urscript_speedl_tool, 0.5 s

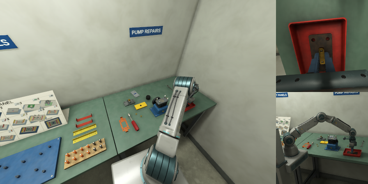R 465 700 617, 0 100 -1, -45 1 89, 13. Base. Head -20 41. Camera 727, 0 66 76, 100 0 0

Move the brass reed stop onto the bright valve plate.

speedl(in_tool([0.037, 0.038, -0.126, 0.00, 0.00, -0.52]), a=5)
rq_move(254)
set_base([0.000, 0.000, 0.000])
set_head([0.00, 0.00])
